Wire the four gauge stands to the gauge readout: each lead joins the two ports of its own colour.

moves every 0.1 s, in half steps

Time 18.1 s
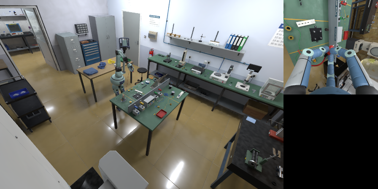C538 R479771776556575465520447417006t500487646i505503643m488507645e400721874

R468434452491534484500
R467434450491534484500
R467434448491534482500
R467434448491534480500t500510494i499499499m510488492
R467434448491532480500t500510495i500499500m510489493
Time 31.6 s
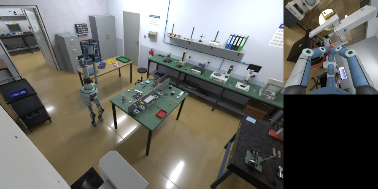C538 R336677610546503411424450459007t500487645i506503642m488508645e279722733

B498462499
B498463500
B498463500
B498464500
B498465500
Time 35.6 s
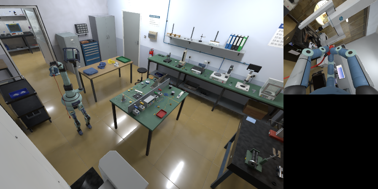C538 R279677550545503411423450459007t500487645i506503642m488508645e223722674

B511500500
B514500500
B517500500
B520500501
B524501501
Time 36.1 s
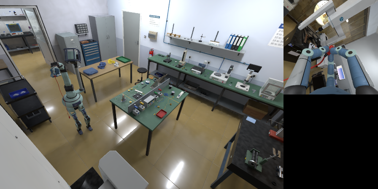C538 R285677545545503411423450459007t500487645i506503642m488508645e229722669

B527501500
B530501500
B534501501
B537501501
B539500500
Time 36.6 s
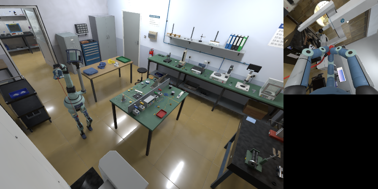C538 R299678535546504411424450459007t500487645i506503642m488508645e242722658

B543500500
B545501501
B548501501
B550501501
B553501501
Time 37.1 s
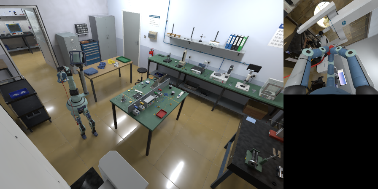C538 R318677519546503411424450459007t500487645i506503642m488508645e261722642

B556501501
B558501501
B560501501
B563502501
B565502501
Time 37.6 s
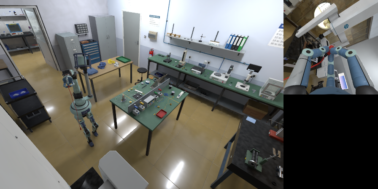C538 R343677499546503411424450458007t500487645i506503642m488508645e286722622

B566501501
B566501501
B569501501
B571502501
B573502501
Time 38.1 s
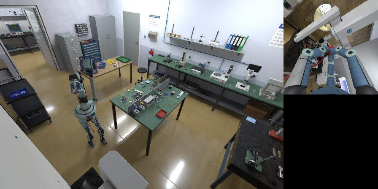C538 R372677476547503412424450458007t500487645i506503642m488508645e315722598

B573501501
B574501501
B574501501
B576502501
B575502501
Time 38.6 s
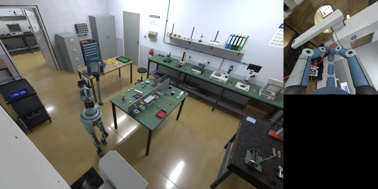C538 R405678450547504412424450458007t500487645i506503642m488508645e347722573

B576502501
B576501501
B578501501
B577502501
B577502501
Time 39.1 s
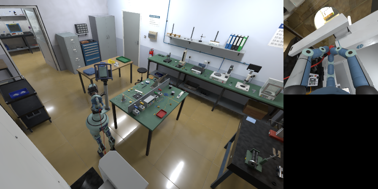C538 R438678424547504412424450457007t500487645i506503642m488508645e379722547

B578502502
B575501502
B575501501
B574502501
B573502501
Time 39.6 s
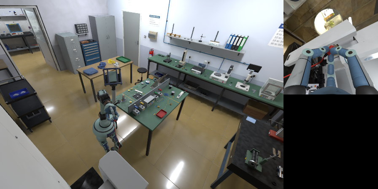C538 R468678401548504412425450457007t500487645i506503642m488508645e411722521

B572501501
B571501501
B569502501
B567502501
B565501501
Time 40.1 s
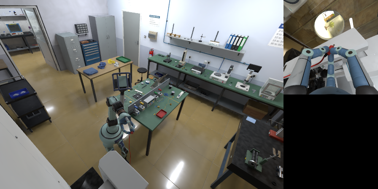C538 R502678375548504412425450457007t500487645i506503642m488508645e442722498

B564501501
B562501501
B559501501
B559501501
Rt500506497i500500501m505493497 B556501501
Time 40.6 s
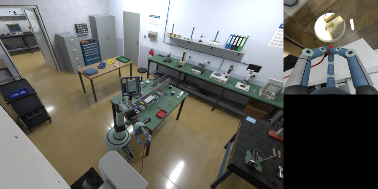C538 R528678355548504412425450457007t500487645i506503642m488508645e468722477

B554501501
B550501501
B547501500
B546501500
B543501501
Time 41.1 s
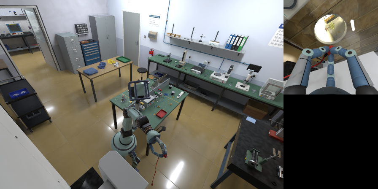C538 R550677339548503413425450456007t500487645i506503643m487508646e489722461

B540501501
B537501501
B533501500
B530501500
B527500500
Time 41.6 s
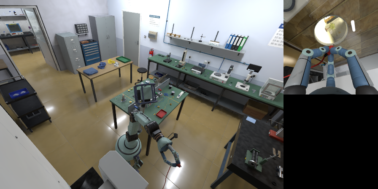C538 R564678328549504413425450456007t500487645i506503643m487508646e505722449

B523500501
Ri501501500m506493495 B521500501
Ri500500499m506494496 B518501500
B513501500
B510500500
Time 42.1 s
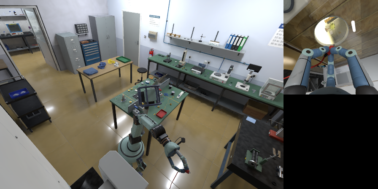C538 R575678321549504413425450456007t500487645i506503642m487508645e513722442

B507500500
hold
hold
hold
hold
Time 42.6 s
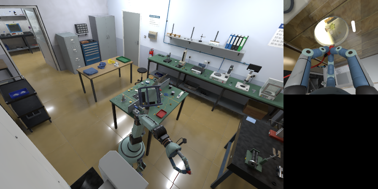C538 R576677320549503413425450456007t500487645i506503642m487508645e514722441

hold
hold
hold
hold
hold
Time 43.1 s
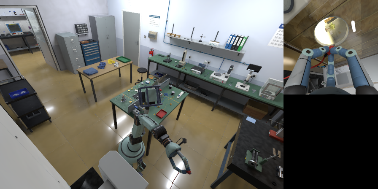C538 R576677320549503413425450456007t500487645i506503642m487508645e514722441

hold
B501500501
B504500505
B508500512
B514500520
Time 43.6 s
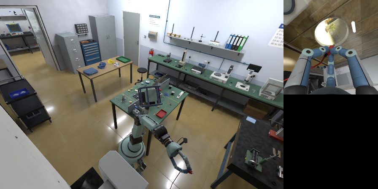C538 R579677320550503414426450455007t500487645i506503642m487508645e516722440

B519500526
B524501533
B527501538
B532501545
B536501551
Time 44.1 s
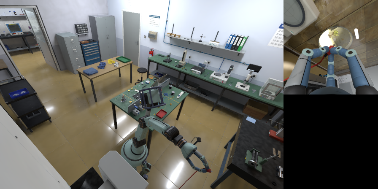C538 R606677323561503421432450446007t500487645i506503642m487508645e528722434

B539502555
B544502561
B547502566
B550503571
B552503574
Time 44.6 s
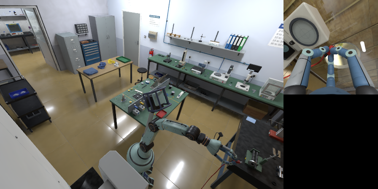C538 R653678336578504437447450431007t500487645i506503642m487508645e551722426

B555504578
B557504580
B558504581
B559504583
B559504583
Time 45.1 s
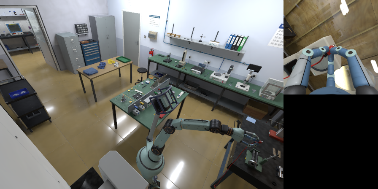C538 R708678370593504463470450419007t500487645i506503642m487508645e584722425

B560504584
B560504585
B559504584
B560504584
B558504581
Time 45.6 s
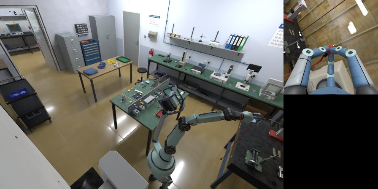C538 R752678420600504494497450413007t500487645i506503642m487508645e616722434

B556504579
B553504575
B551503572
B549502569
B547502566
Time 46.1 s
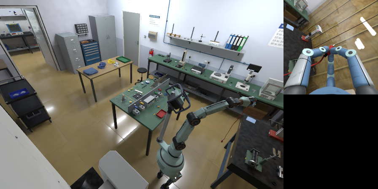C538 R774678470598504520519450415007t500487645i506503642m487508645e641722450

B544502562
B540502556
B535502550
B531501544
B527501537
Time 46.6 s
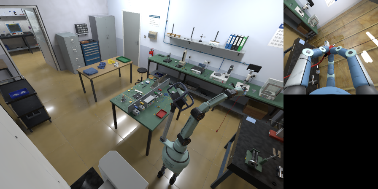C538 R782678518591504542538450422007t500487645i506503642m487508645e656722466

B523500532
B518500525
B513500519
B508500512
hold
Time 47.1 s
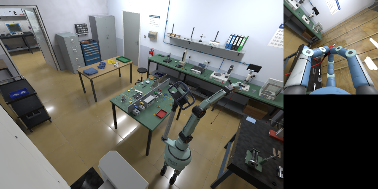C538 R782678536587504549544450426007t500487645i506503642m487508645e661722474

hold
hold
hold
hold
hold
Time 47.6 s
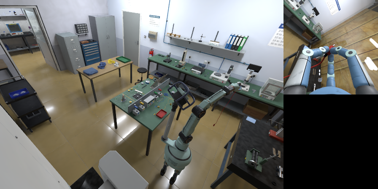C538 R782677536587503550545450426007t500487645i506503642m487508645e661722474

hold
B500500501
B502498505
B506496512
B510494519
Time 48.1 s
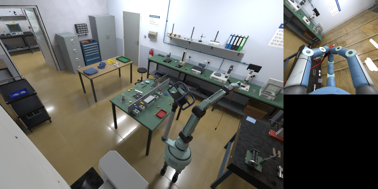C538 R781677538586503551546450426007t500487645i506503642m487508645e663722474

B513493526
B516491532
B519489539
B522488545
B525486551
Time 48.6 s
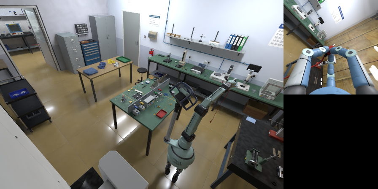C538 R781677559579503562555450433007t500487645i506503642m487508645e671722480

B528485556
B530484560
B532483565
B534482569
B536481573
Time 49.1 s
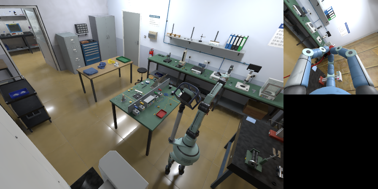C538 R773677595562503578569450448007t500487645i506503642m487508645e684722493

B538480576
B540479579
B541479580
B541479582
B542478585
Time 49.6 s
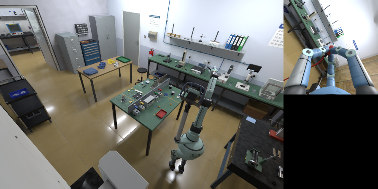C538 R751677637536503593582450470007t500487645i506503642m487508645e696722513

B543478585
B543478584
B543478585
B542479585
B541479583
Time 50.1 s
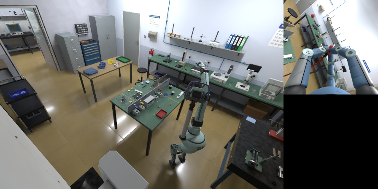C538 R714678673505504600587450498007t500487645i506503642m487508645e702722537

B540479581
B538480576
B536481573
B535482570
B533482566
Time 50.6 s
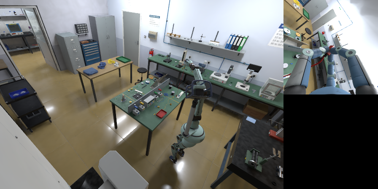C538 R677678692479504598584450520007t500487645i506503642m487508645e700722560

B530483561
B528485556
B525486551
B522487545
B520489540
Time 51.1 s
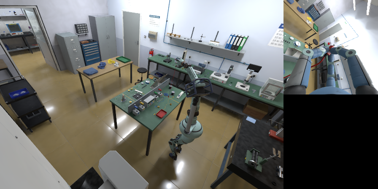C538 R641678700457504590577450539007t500487645i506503642m487508645e695722575

B516491533
B513492528
B510494521
B507496513
B503498507
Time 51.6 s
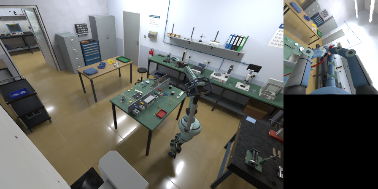C538 R626678701448504585573450547007t500487645i506503642m487508645e692722582

hold
hold
hold
hold
hold
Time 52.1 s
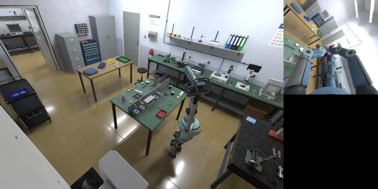C538 R626677701448503585573450547007t500487645i506503642m487508645e692722582

hold
hold
hold
hold
hold
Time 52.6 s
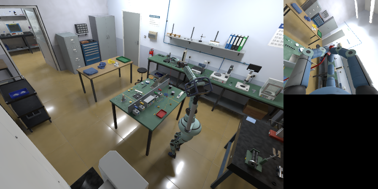C538 R626677701448503585573450547007t500487645i506503642m487508645e692722582

hold
hold
hold
hold
hold
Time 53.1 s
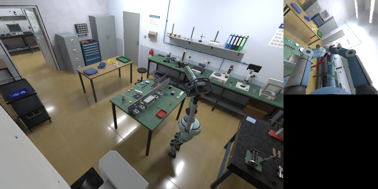C538 R626677701448503585573450547007t500487645i506503642m487508645e692722582

hold
hold
hold
hold
hold
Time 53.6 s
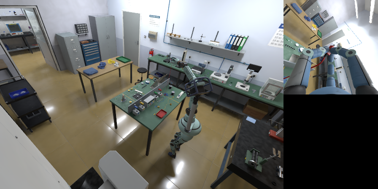C538 R626677701448503585573450547007t500487645i506503642m487508645e692722582

hold
hold
hold
hold
hold
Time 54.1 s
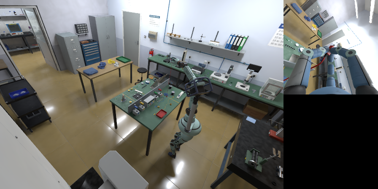C538 R626677701448503585573450547007t500487645i506503642m487508645e692722582

hold
hold
hold
hold
hold
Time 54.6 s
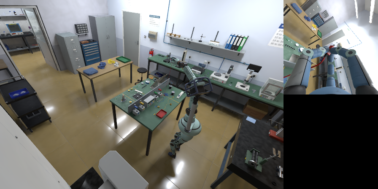C538 R626677701448503585573450547007t500487645i506503642m487508645e692722582

hold
hold
hold
hold
hold
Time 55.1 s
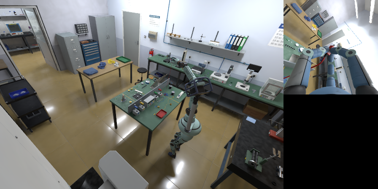C538 R626677701448503585573450547007t500487645i506503642m487508645e692722582

hold
hold
hold
hold
hold
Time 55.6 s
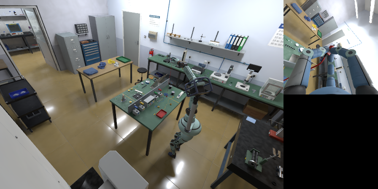C538 R626677701448503585573450547007t500487645i506503642m487508645e692722582

hold
hold
hold
hold
hold
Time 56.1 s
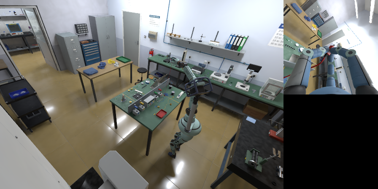C538 R626677701448503585573450547007t500487645i506503642m487508645e692722582

hold
hold
hold
hold
hold
